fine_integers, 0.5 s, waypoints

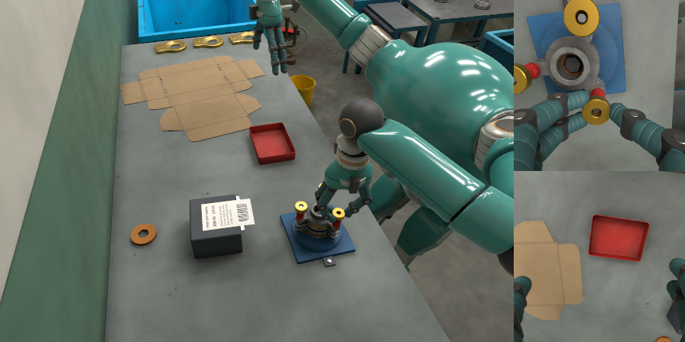R 400 -259 272, 0 0 -100, 0 100 0, 126, tips 0 -75 146, 12 74 147, -12 74 147. L 427 171 122, 1 1 -100, -94 35 0, 17, tips 0 17 144, 12 -17 146, -12 -18 146. Base. Camera 772 549 715, -27 -66 -70, -92 40 -1
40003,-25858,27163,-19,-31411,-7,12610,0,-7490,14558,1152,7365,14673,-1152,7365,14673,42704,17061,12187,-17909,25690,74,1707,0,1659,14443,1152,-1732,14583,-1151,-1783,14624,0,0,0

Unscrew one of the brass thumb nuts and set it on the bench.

40000,-25873,27169,-32,-31362,-67,12610,0,-7489,14558,1151,7360,14675,-1152,7360,14675,42704,16897,12314,-29248,11316,-91,207,0,229,13823,1152,-490,14138,-1152,-423,14124,22,-17,-1
